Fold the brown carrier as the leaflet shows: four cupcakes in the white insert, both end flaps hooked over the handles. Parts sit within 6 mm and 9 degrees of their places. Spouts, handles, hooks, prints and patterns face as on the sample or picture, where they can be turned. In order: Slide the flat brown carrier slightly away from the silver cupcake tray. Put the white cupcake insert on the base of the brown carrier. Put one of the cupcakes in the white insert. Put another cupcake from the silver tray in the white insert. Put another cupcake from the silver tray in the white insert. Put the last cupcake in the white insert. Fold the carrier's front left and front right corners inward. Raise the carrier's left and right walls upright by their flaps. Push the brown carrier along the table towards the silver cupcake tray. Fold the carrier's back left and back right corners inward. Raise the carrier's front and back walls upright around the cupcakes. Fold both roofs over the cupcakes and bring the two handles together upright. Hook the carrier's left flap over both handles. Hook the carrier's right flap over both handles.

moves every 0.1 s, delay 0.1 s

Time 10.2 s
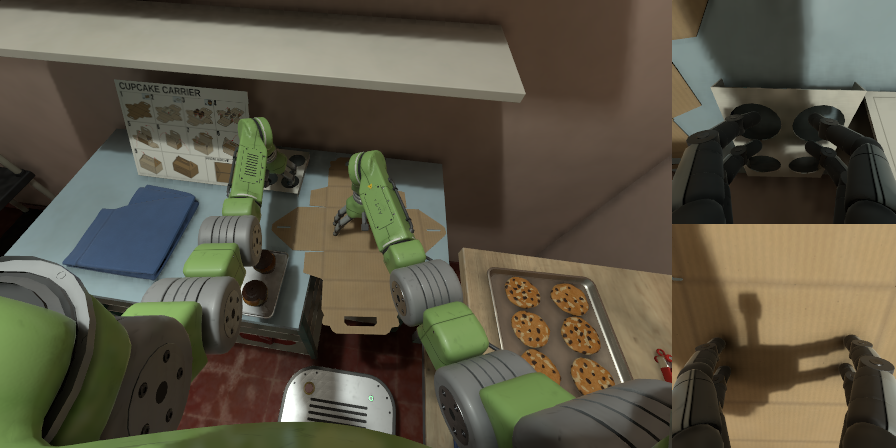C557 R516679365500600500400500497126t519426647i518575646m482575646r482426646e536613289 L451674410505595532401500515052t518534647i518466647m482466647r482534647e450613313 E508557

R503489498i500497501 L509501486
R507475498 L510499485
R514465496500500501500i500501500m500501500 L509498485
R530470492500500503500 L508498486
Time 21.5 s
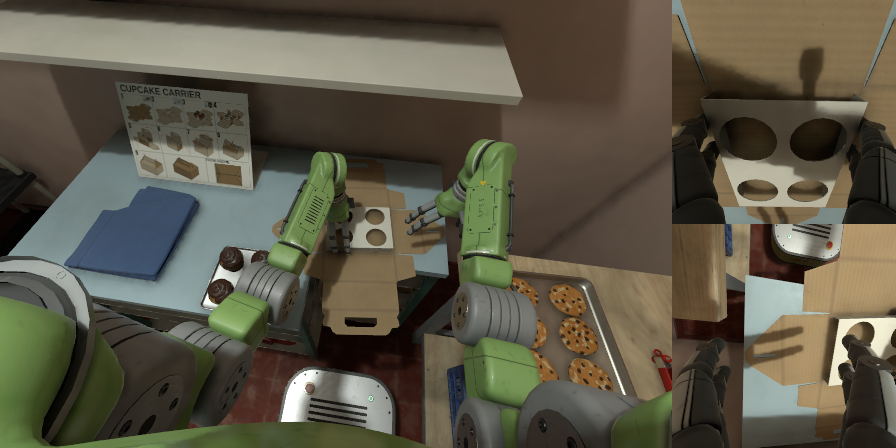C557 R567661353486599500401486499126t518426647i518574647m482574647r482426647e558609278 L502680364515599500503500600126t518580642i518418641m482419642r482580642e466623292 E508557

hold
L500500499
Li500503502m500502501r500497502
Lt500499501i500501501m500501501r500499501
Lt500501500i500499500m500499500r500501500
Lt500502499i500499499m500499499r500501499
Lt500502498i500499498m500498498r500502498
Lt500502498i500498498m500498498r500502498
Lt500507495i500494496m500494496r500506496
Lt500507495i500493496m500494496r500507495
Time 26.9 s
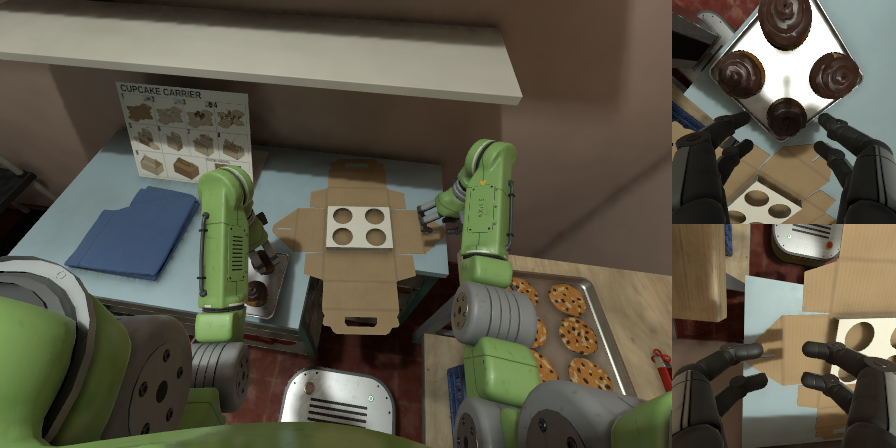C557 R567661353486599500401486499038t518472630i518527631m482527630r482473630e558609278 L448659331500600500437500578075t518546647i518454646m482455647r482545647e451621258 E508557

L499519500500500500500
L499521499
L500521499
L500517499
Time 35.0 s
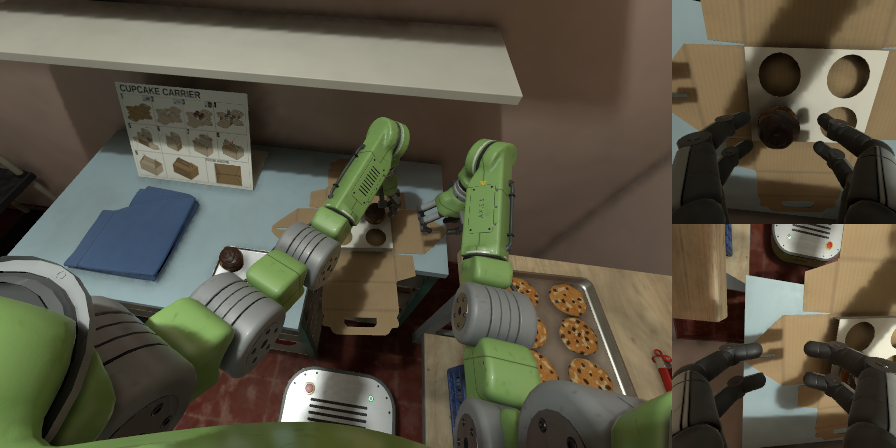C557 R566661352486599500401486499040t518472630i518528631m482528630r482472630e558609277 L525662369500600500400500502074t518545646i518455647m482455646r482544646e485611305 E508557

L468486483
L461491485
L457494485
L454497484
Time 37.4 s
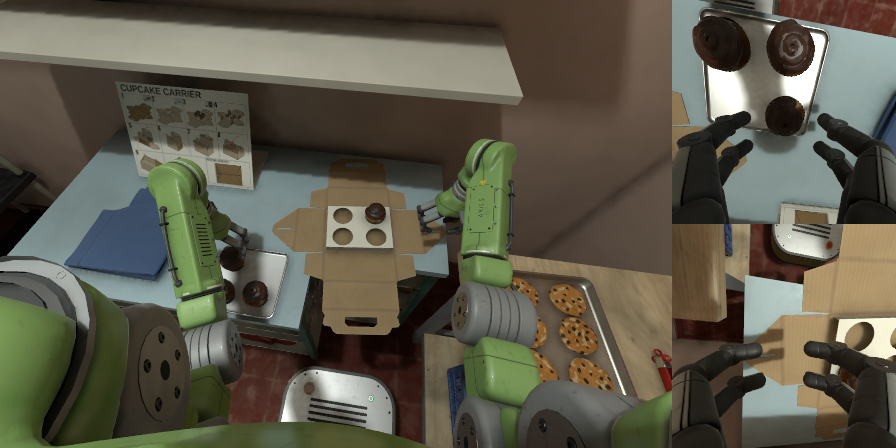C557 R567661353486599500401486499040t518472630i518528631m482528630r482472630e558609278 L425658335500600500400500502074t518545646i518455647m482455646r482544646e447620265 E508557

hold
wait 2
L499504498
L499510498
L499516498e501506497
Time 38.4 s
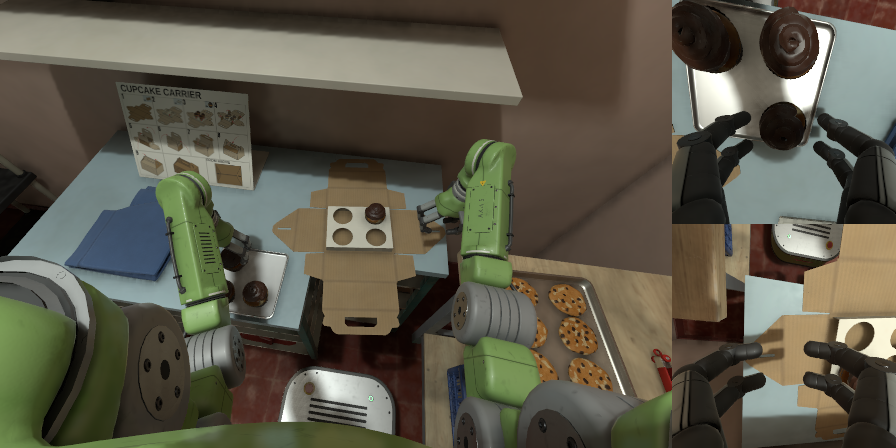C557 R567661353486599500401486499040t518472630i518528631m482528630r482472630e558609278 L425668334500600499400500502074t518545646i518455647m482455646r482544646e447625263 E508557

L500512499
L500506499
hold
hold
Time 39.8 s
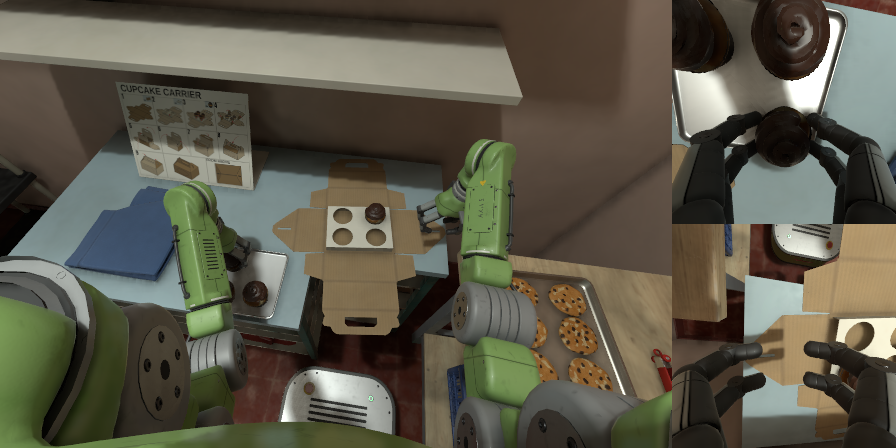C557 R567661353486599500401486499040t518472630i518528631m482528630r482472630e558609278 L425673334500600500400500502050t518533647i518467647m482466647r482534647e447628263 E508557

Lt500495499
hold
Lr500493499
hold
hold
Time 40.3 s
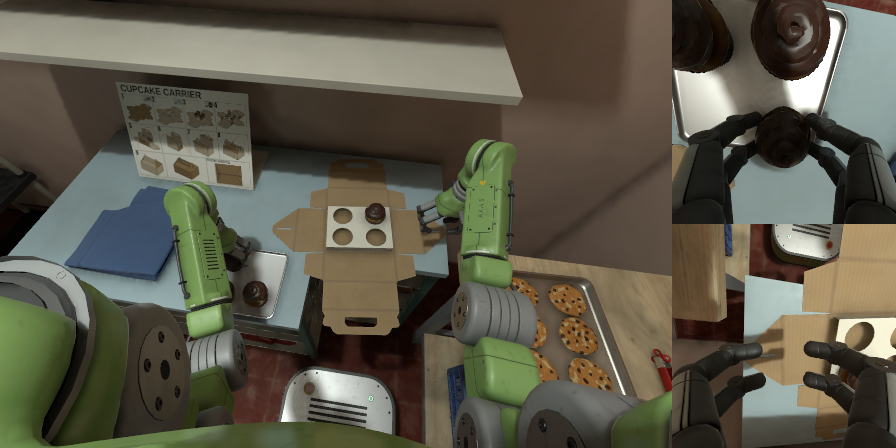C557 R567661353486599500401486499040t518472630i518528631m482528630r482472630e558609278 L425673334500600500400500502047t519531646i518468646m482467646r482532646e447628263 E508557

L500493499
L502486499m500506499
L510482501
L521481504
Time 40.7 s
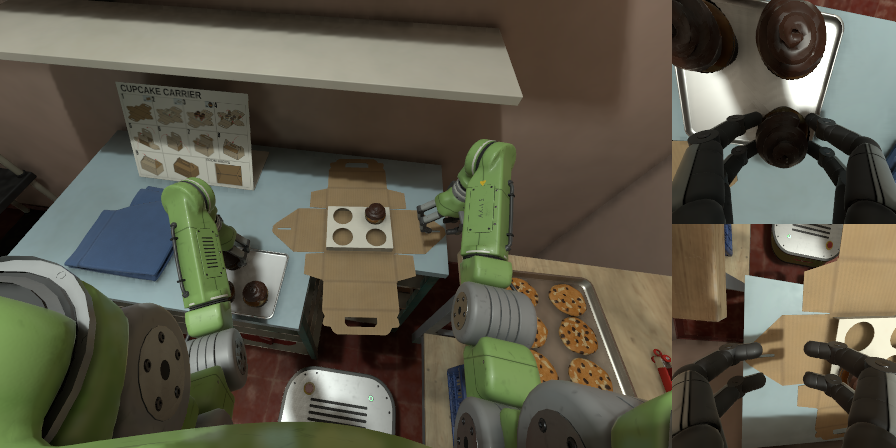C557 R567661353486599500401486499040t518472630i518528631m482528630r482472630e558609278 L426670334500600500400500502046t519530646i518468646m482467646r482532646e447627263 E508557

L535488508
L546496511
L553499512
L553499513
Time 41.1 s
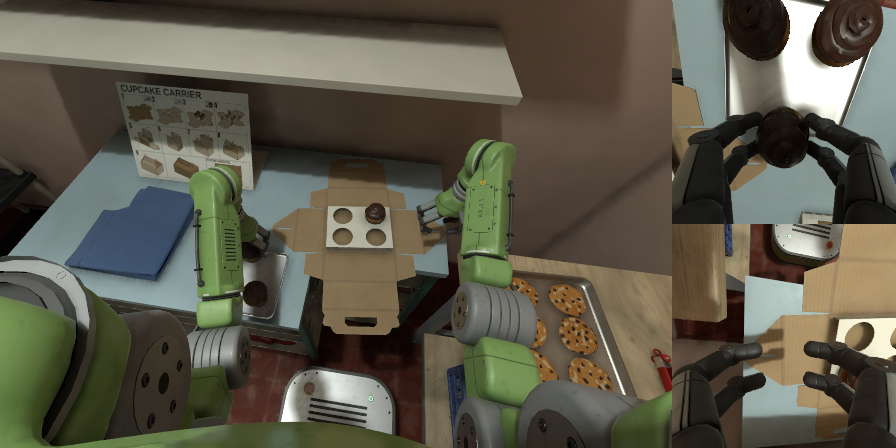C557 R567661353486599500401486499040t518472630i518528631m482528630r482472630e558609278 L442666339500600500400500502045t519530646i518469646m482467646r482532646e449625265 E508557

L554499512i500504500
L554499512
L553499512
L553499512
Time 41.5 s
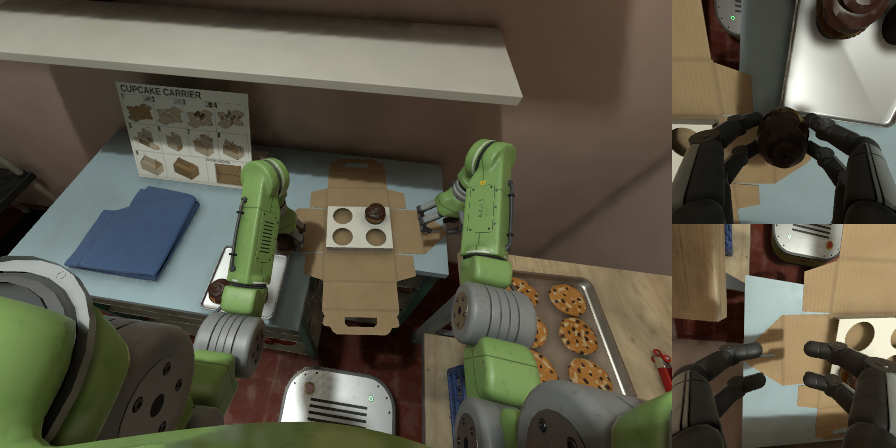C557 R567661353486599500401486499040t518472630i518528631m482528630r482472630e558609278 L465666344499600499400499502045t519530646i518469646m482468646r482531646e453626271 E508557

L553499512
L554499513
L553499513
L553499512
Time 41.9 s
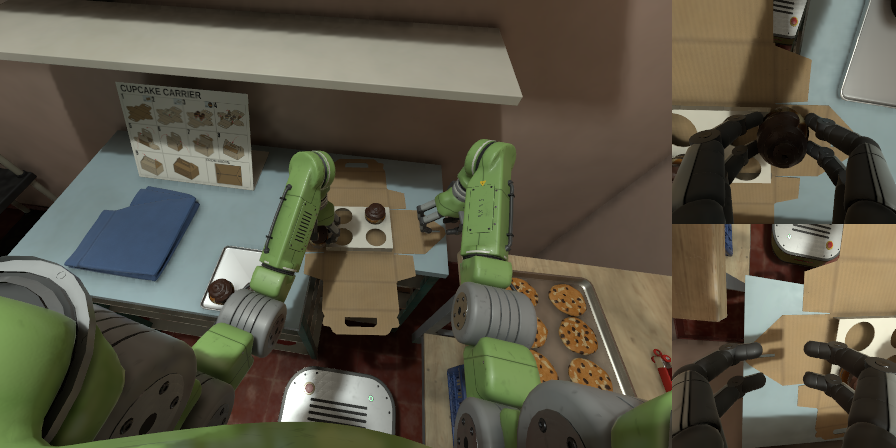C557 R567661353486599500401486499040t518472630i518528631m482528630r482472630e558609278 L488666350499600499400499502045t519530646i518469646m482468646r482531646e461625280 E508557

L551499510
L549499508
L545498504
L542498501t500498500
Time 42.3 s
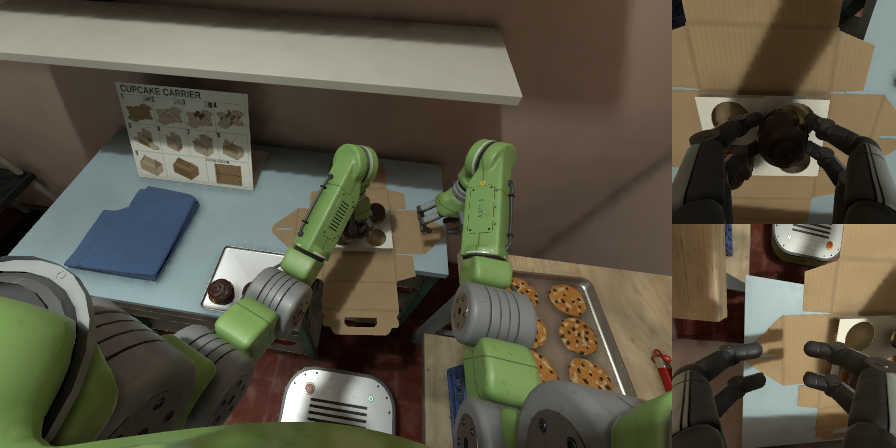C557 R566661353486599500401486499040t518472630i518528631m482528630r482472630e558609278 L510666354499600499400499502044t519530646i518469646m482468646r482531646e472623288 E508557

L539499500
L535500499
L522504499
L509508499
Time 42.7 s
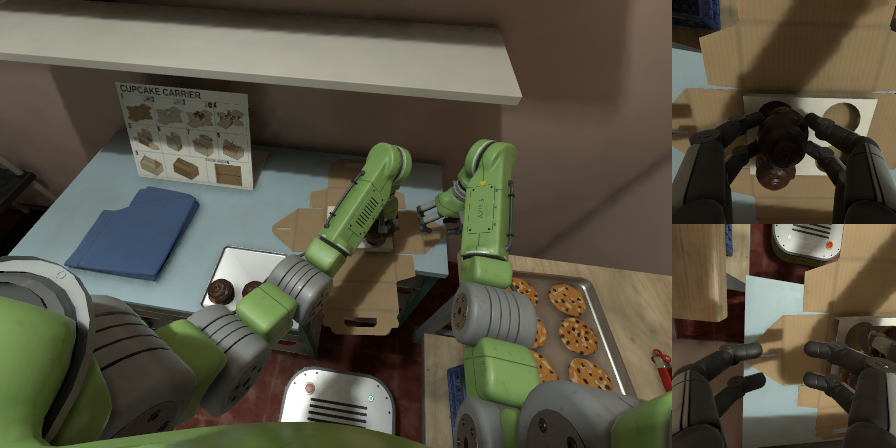C557 R566661353486599500401486499040t518472630i518528631m482528630r482472630e558609278 L526666354500600499400500502044t519530646i518469646m482468646r482531646e481619293 E508557

L502507499
hold
hold
hold
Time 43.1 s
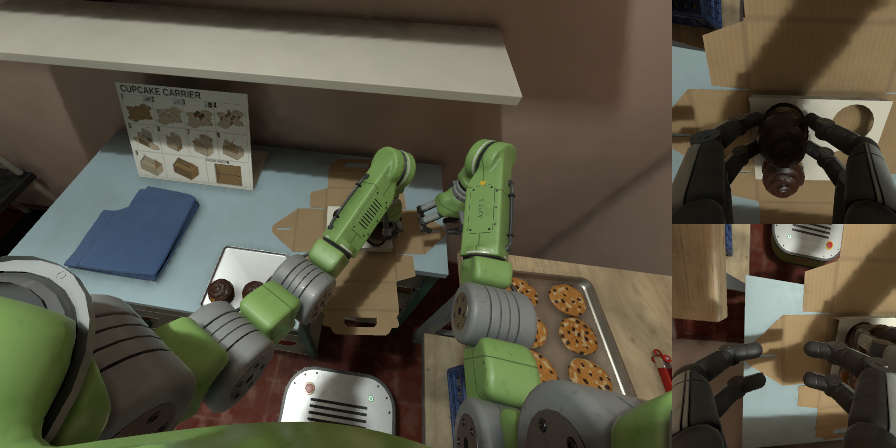C557 R566661353486599500401486499040t518472630i518528631m482528630r482472630e558609278 L527669354500600500400500502044t519530646i518469646m482468646r482531646e482620293 E508557

L499502499
L499506499
L499509499
L498509500
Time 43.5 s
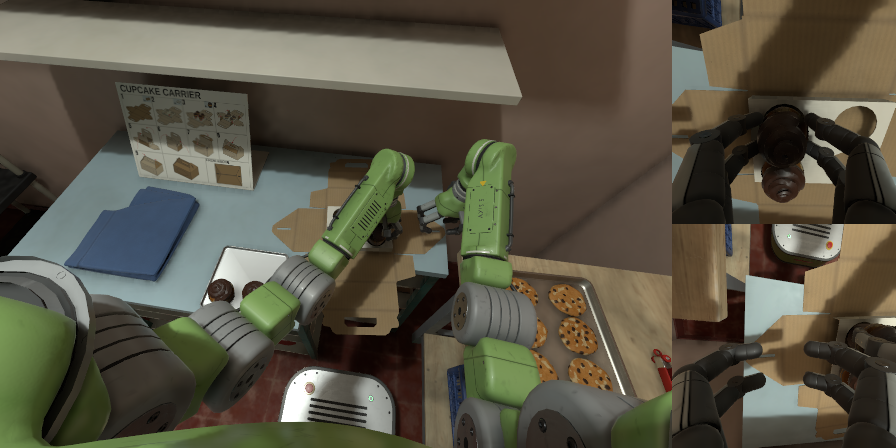C557 R566661353486599500401486499040t518472630i518528631m482528630r482472630e558609278 L527671354500600500400500502044t519530646i518469646m482468646r482531646e482620293 E508557

L499507499
L499506499
hold
hold
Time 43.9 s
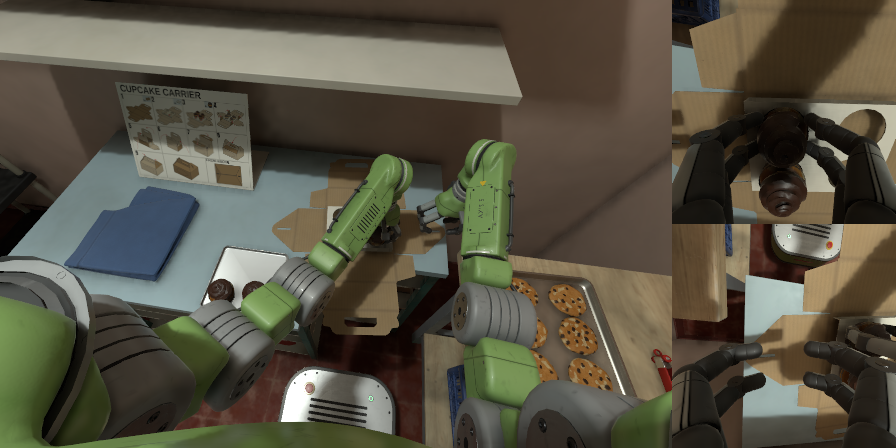C557 R566661353486599500401486499040t518472630i518528631m482528630r482472630e558609278 L527674354500600500400500502044t519530646i518469646m482468646r482531646e482621292 E508557

hold
Li500503500m500503500r500496500
Lt500499500i500501500m500501500r500499500
Lt500501500i500499500m500499500r500501500
Lt500502500i500499500m500499500
Lt500503500i500498500m500498500r500502500
Lt500503500i500497500m500497500r500503500
Lt500506500i500494500m500494500r500506500
Lt500511500i500489500m500489500r500511500
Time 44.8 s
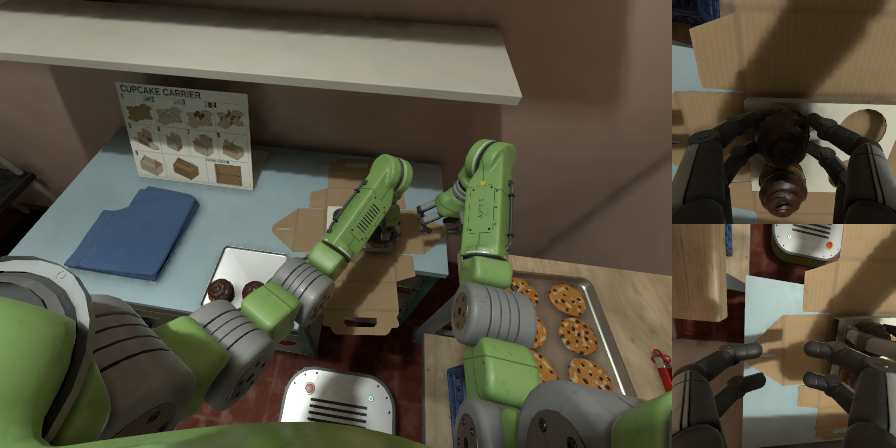C557 R566661353486599500401486499040t518472630i518528631m482528630r482472630e558609278 L527674354500600500400500502050t519533646i518467646m482465646r482534646e482621293 E508557

Lt500511500i500489500m500490500r500510500
Lm500494500
hold
Lm500499500r500502500
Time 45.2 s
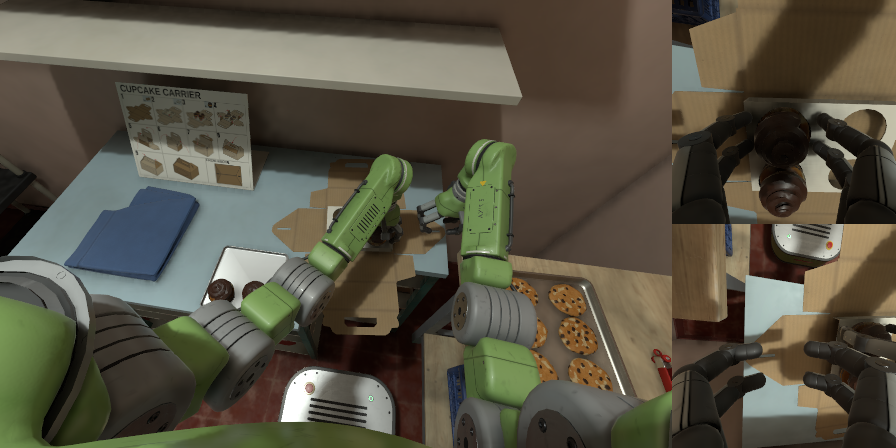C557 R566661353486599500401486499040t518472630i518528631m482528630r482472630e558609278 L527674354500600500400500502073t519544646i518456647m482456646r482544646e482622293 E508557

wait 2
L499493499
L499485499
L499474499
L496466499
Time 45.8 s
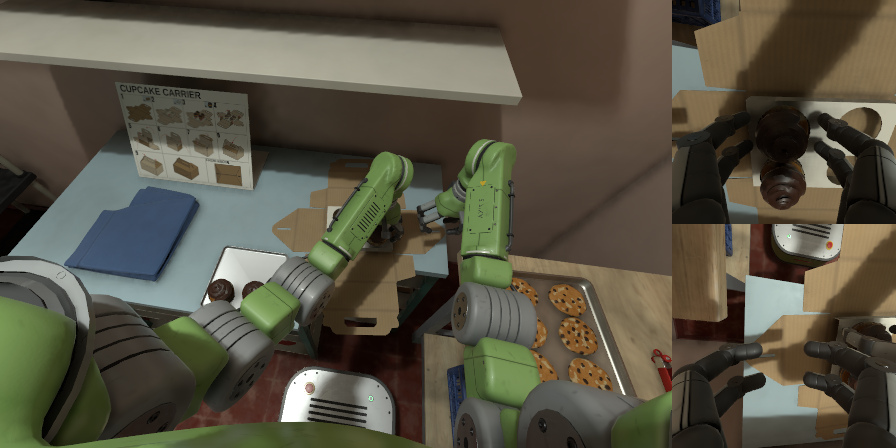C557 R566661353486599500401486499040t518472630i518528631m482528630r482472630e558609278 L527671354500600500400500502073t519545646i518455646m482455646r482545647e482621293 E508557

L482470496500497500500
L465481493500493501500
L453492491499491501500
L448498491499491500500
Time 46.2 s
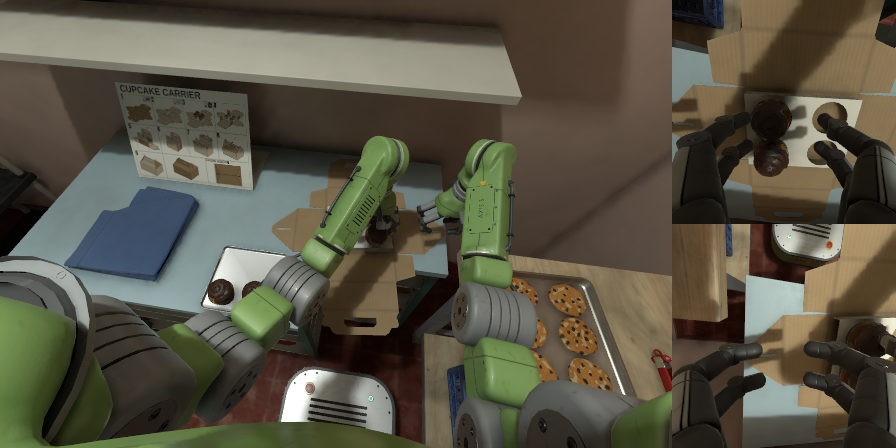C557 R566661353486599500401486499040t518472630i518528631m482528630r482472630e557609278 L520660353500600501400500497073t519545646i518455646m482455646r482545647e478619291 E508557

L446500491499490500500
L446501490499490501500
L446501490500490501500
L446501490500490501500
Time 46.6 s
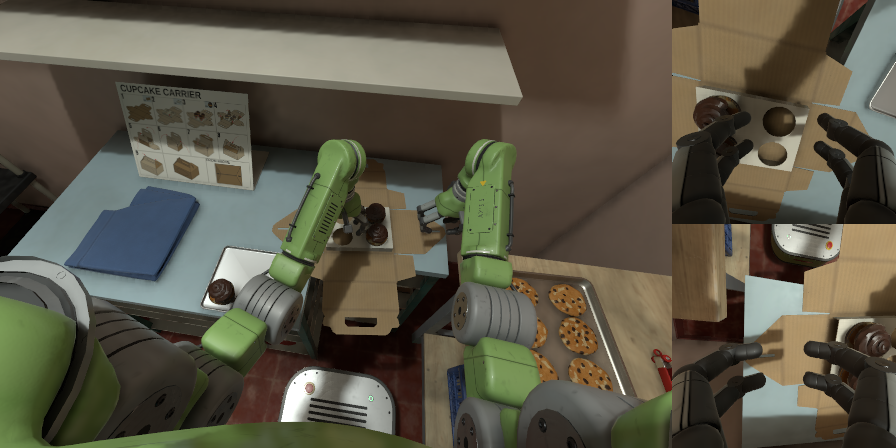C557 R567661353486599500401486499040t518472630i518528631m482528630r482472630e558609278 L498659349501600500401501483073t519545646i518455646m482455646r482545647e467623284 E508557

L447501490499490501500
L447501490499490501500
L447501490499490501500
L446502490500489501500
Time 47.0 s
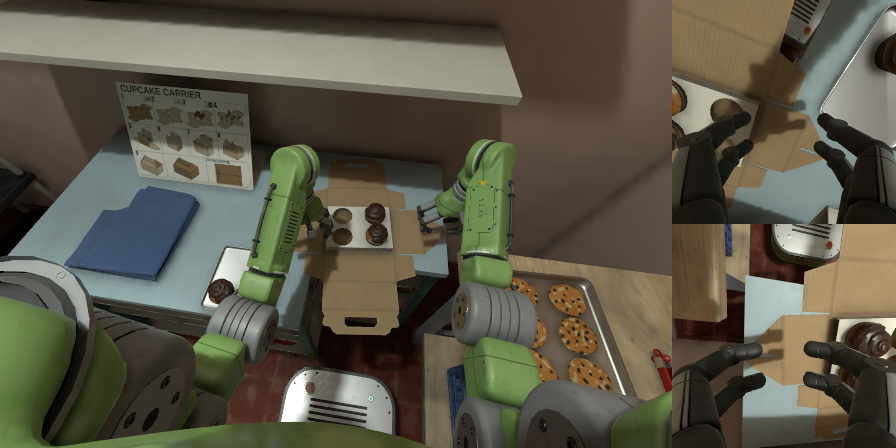C557 R567661353486599500401486499040t518472630i518528631m482528630r482472630e558609278 L476659345501600500405501469073t519545646i518455646m482455646r482545647e457624275 E508557

L446502490500490501500
L446501490499490501500
L447501489499490501500
L448501488500489501500
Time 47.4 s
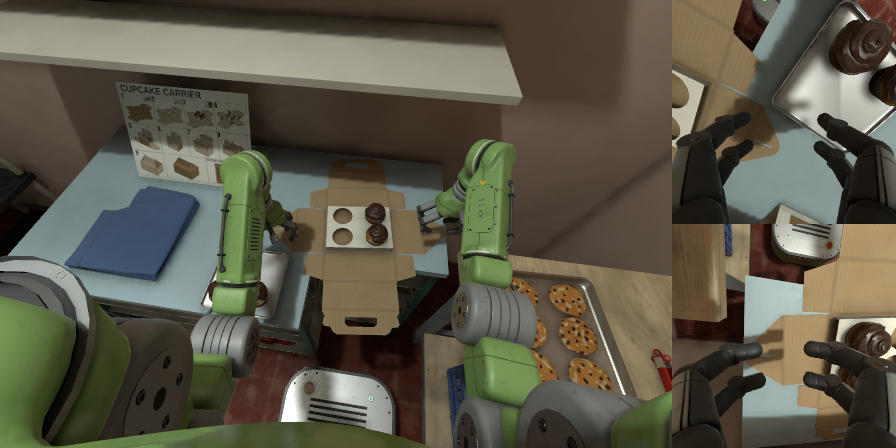C557 R567661353486599500401486499040t518472630i518528631m482528630r482472630e558609278 L453660342501600500411501455073t519545646i518455646m482455646r482545647e451624269 E508557

L448502486500489501500
L449503483500489501500
L453504477500488501500
L458505470499487501500
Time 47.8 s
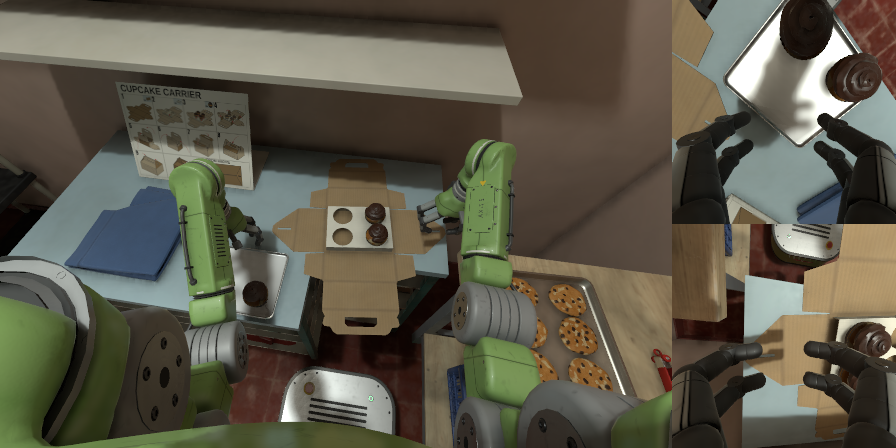C557 R567661353486599500401486499040t518472630i518528631m482528630r482472630e558609278 L431660336501600500419501441073t519545646i518455646m482455646r482545647e447625265 E508557

L470507464499488501500
L482508462500489501500
L491507469500492501500
L495504480499495501500
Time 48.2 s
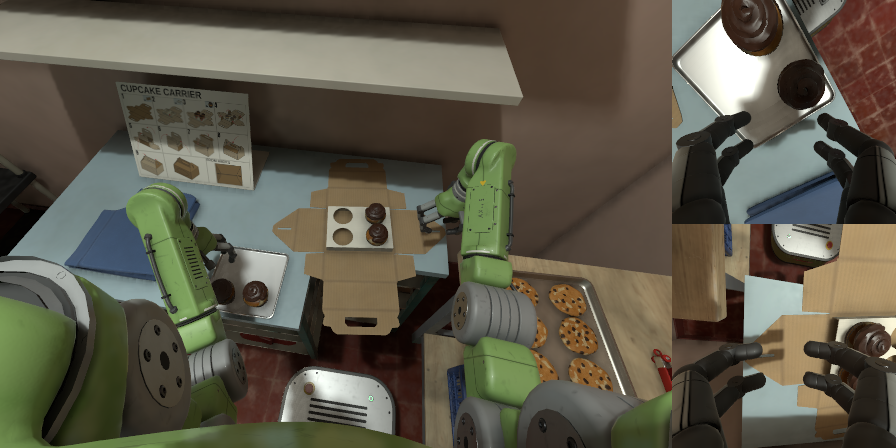C557 R567661353486599500401486499040t518472630i518528631m482528630r482472630e558609278 L418663322501600500431501427073t519545646i518455646m482455646r482545647e448627256 E508557

L498503491
hold
hold
L500499499
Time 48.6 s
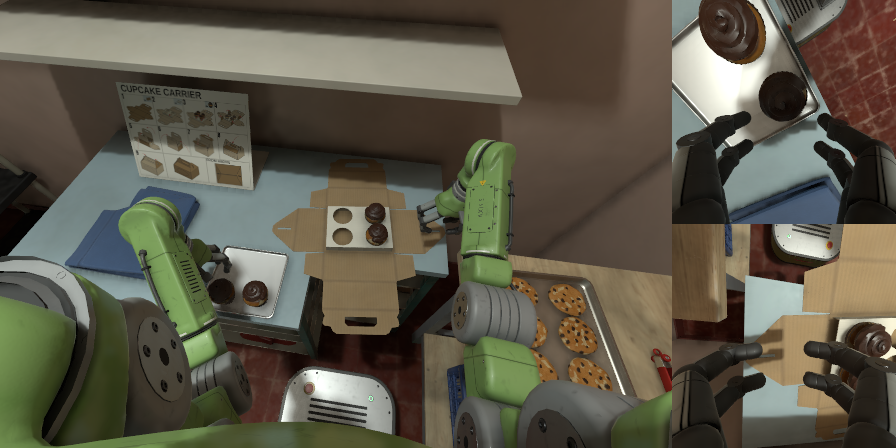C557 R567661353486599500401486499040t518472630i518528631m482528630r482472630e558609278 L416665317500600500434500424073t519545646i518455646m482455646r482545647e450628253 E508557

hold
L500500498
L502502496
L505504494
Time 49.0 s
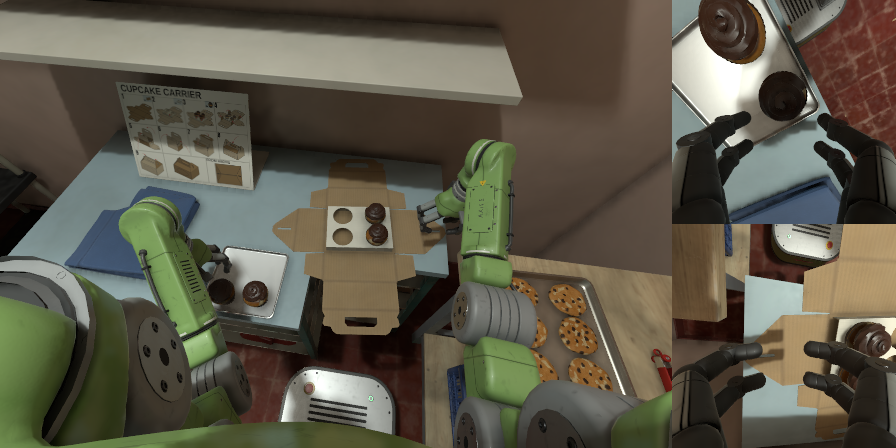C557 R567661353486599500401486499040t518472630i518528631m482528630r482472630e558609278 L416665317500600499434500424073t519545646i518455646m482455646r482545647e450628253 E508557

L509509491e506503488
L512512489e508501484
L512513489e508501484
L509512491
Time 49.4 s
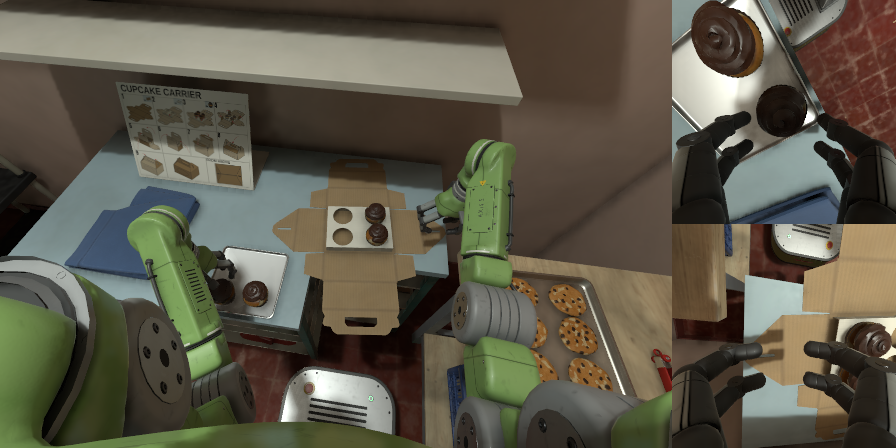C557 R567661353486599500401486499040t518472630i518528631m482528630r482472630e558609278 L420668313500600499434499424073t519545646i518455646m482455646r482545647e452629248 E508557

L507510493
L504508495
L502505497
hold
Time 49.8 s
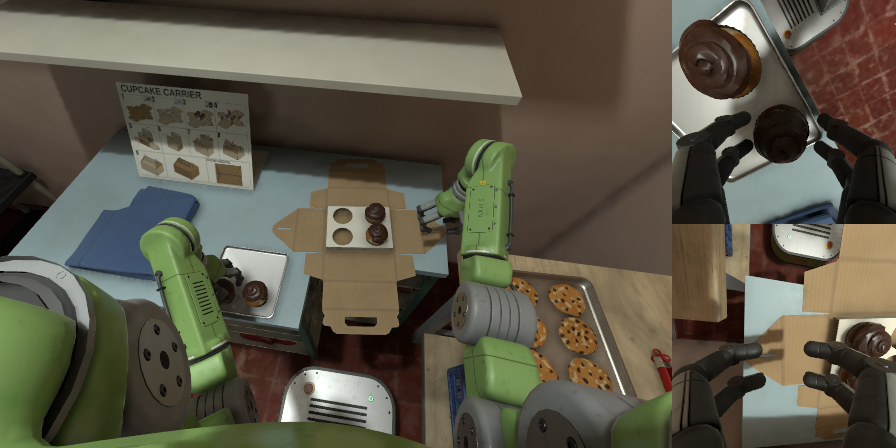C557 R567661353486599500401486499040t518472630i518528631m482528630r482472630e558609278 L423673311500600500434500424073t519545646i518455646m482455646r482545647e454631244 E508557

hold
hold
Lt500494500i500506500m500506500r500494500
Lt500488500i500511500m500511500r500489500
Lt500488500i500512500m500512500r500488500
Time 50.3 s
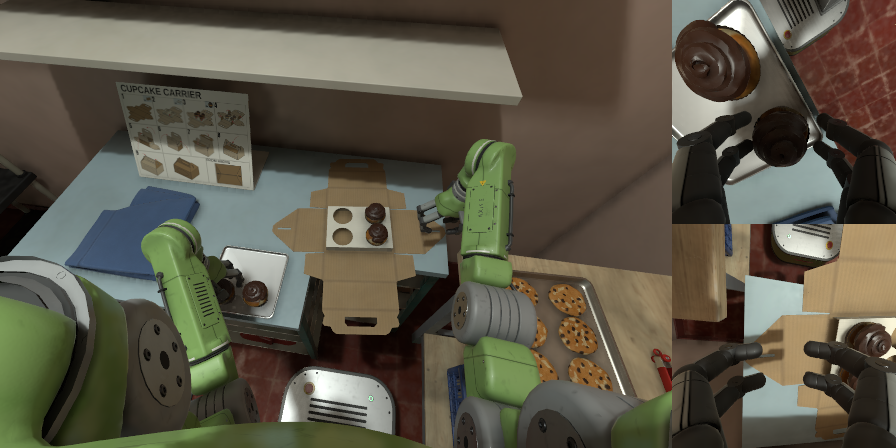C557 R567661353486599500401486499040t518472630i518528631m482528630r482472630e558609278 L423673311500600499434500424068t519542646i518457647m482458646r482543647e454631243 E508557

Lt500488500i500512500m500512500r500488500
Lt500497500i500504500m500504500r500496500
Lt500497499i500505499m500505499r500495499
Li500506499m500506499r500495499
hold
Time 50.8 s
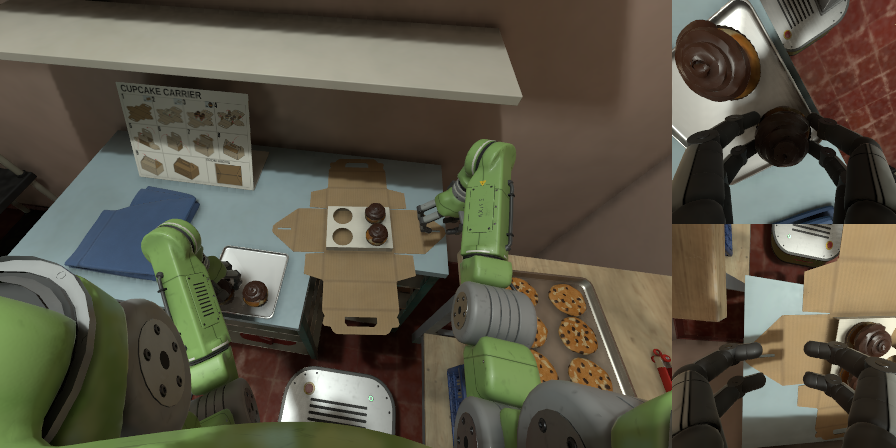C557 R567661353486599500401486499040t518472630i518528631m482528630r482472630e558609278 L423673311500600499434500424050t519533646i518466647m482466647r482534647e454631243 E508557

Li500505499
hold
Lt500497500i500504499m500504499
L500496500
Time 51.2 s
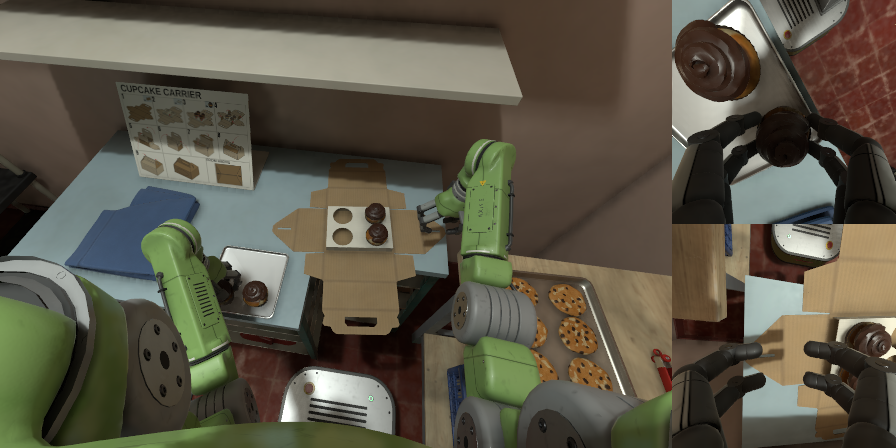C557 R567661353486599500401486499040t518472630i518528631m482528630r482472630e558609278 L423673311500600499434500424049t519532646i518467646m482467647r482533647e454631243 E508557

L500491501
L502488506500502500500
L506489516500506500500
L510491528500510500500
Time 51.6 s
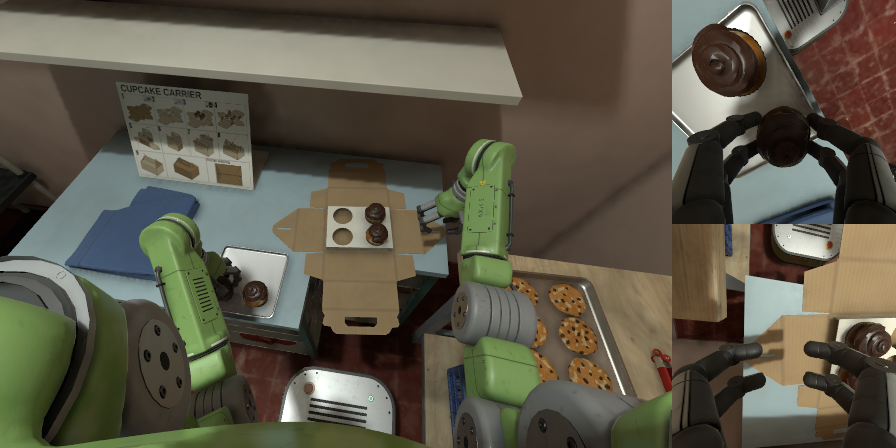C557 R567661353486599500401486499040t518472630i518528631m482528630r482472630e558609278 L424670313500600499433499426048t519532646i518468646m482468646r482533646e454630245 E508557

Re500501501 L515492539500514499500e489491530
L521493543501516499500
L527494539501515500500
L533496533501513500500
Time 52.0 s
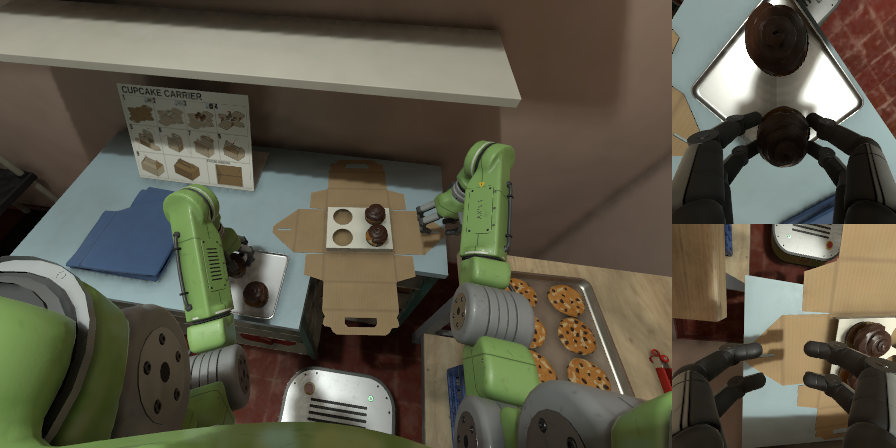C557 R567662353486599500401486499040t518472630i518528631m482528630r482472630e558611278 L431668329500600499419500441048t519532646i518468646m482468646r482532646e449627256 E508557

L536497528501512500500
L538498524501511499500
L539498522501510499500
L540499521501509499500
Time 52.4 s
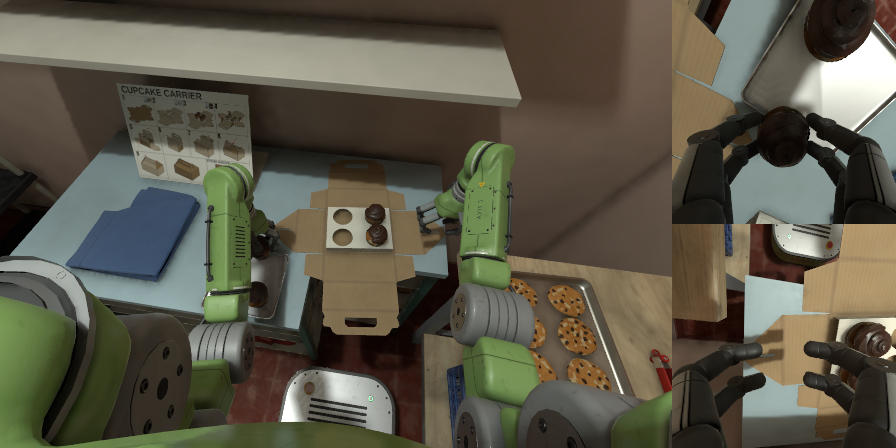C557 R567662353486599500401486499040t518472630i518528631m482528630r482472630e558611278 L446667342500600499410499456048t519531646i518468646m482468646r482532646e450627267 E508557

L540499521501509499500
L539499521500510500500
L539499521500510500500
L539498521501509499500
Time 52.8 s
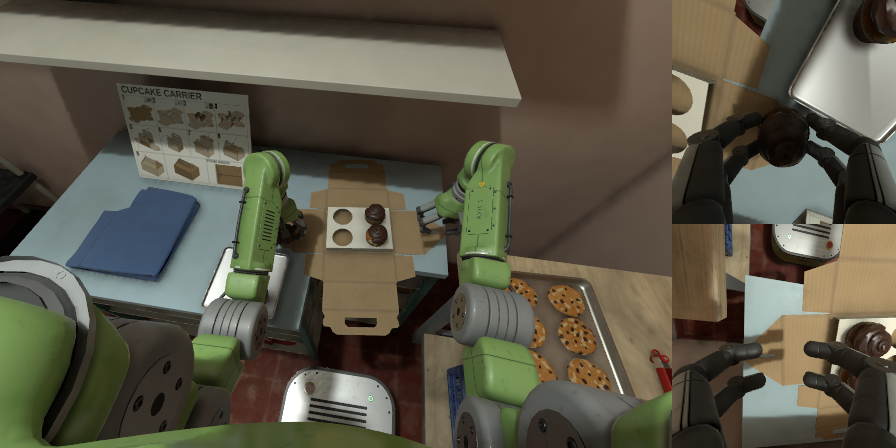C557 R567662353486599500401486499040t518472630i518528631m482528630r482472630e558611278 L464667351499600499405499470047t519531646i518468646m482468646r482532646e454626277 E508557

L539498521501509499500
L539498521501510499500
L539499521501510499500
L539499521501509499500
